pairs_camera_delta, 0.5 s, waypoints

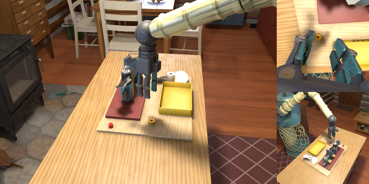R 35 -9 1047, 2 84 54, 49 -48 73, 46. Camera 720, -2 -84 -54

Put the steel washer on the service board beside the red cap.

position x=-67 y=-116 z=+29 rotation rx=-0.1 ry=+17.8 rz=+11.1
